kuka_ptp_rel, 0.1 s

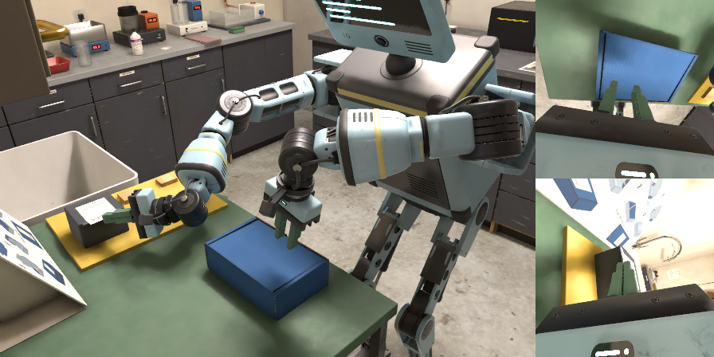R joints 119 18 -124 58 23 -78 35, 778 -344 945, 69 -72 -13, -1 -19 98, 0. L joints 143 20 -115 79 123 -71 50, 577 73 996, 0 -21 -98, 0 -98 21, 26. Torso joints 388. Base. Camera 1094 653 1562, -56 -68 -48, -75 66 -5

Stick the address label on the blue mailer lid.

R: PTP_REL {A1 0.98, A2 0.56, A3 0.34, A4 1.16, A5 0.17, A6 -0.48, A7 -0.65}
R: GRIP(0.0)
L: PTP_REL {A1 0.07, A2 0.07, A3 0.00, A4 0.16, A5 -0.02, A6 0.04, A7 0.08}
